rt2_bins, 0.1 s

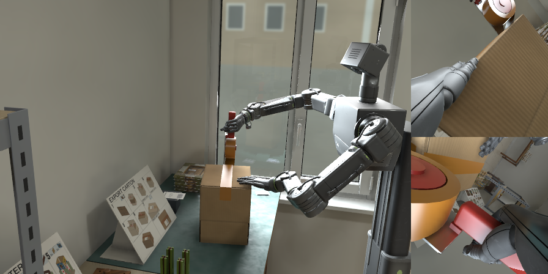R 576 -401 1237, 97 5 -25, -10 97 -20, 0, tips 19 25 106, 17 32 95, 8 21 81, -1 18 73, -11 23 71. L 439 -141 1016, 41 -27 -87, -73 48 -49, 25, tips 47 -87 62, 23 -121 80, 3 -129 85, -16 -122 81, -34 -103 71. Base. Camera 610 1476 1714, 3 -96 -26, -100 -3 2

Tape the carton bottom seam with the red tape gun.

0 128 128 130 127 128 128 255 128 128 128 128 128 128 128 128 128 128 128 128 128 128 128 128 128 128 128 128 128 185 128 128 128 128 129 129 128 128 129 128 128 128 128 128 128 128 128 128
